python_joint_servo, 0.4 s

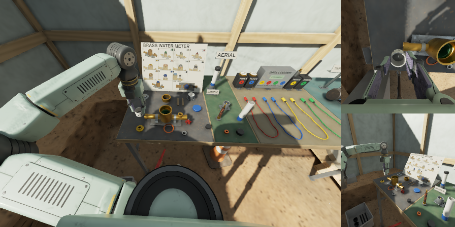R joints -85 103 75 116 72 98 -36, 606 179 116, 0 1 -100, 5 -100 -1, 39. Torso joints 619. Camera 233 3 521, 65 3 -76, 4 -100 0
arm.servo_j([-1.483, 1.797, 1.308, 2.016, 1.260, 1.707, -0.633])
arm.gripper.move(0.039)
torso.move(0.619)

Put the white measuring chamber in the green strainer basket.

arm.servo_j([-1.307, 1.874, 1.259, 2.024, 1.161, 1.703, -0.842])
arm.gripper.move(0.038)
torso.move(0.617)
